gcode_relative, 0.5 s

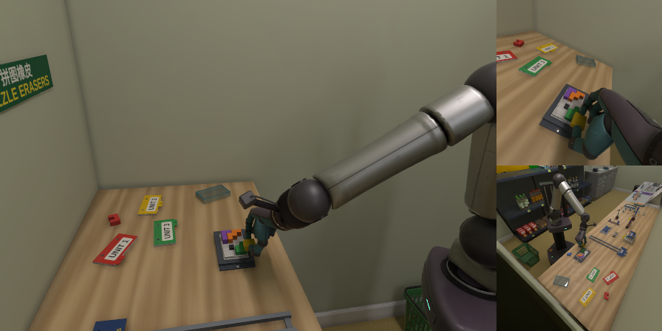R 559 161 45, 27 13 -95, 56 -83 5, 11, tips 18 28 107, 18 64 108, 6 44 66, -9 40 58, -21 39 53. Base. Camera 361 713 512, 32 -85 -41, -93 -37 4

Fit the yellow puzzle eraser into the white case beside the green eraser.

G91 G1 X28.4 Y5.0 Z-15.0 A0.0 B-0.2 C-1.6 S0.0
M100 (middle) 0.0 1.0 -2.9
M100 (ring) -0.6 2.6 -1.2
M100 (little) -0.5 1.4 -1.0
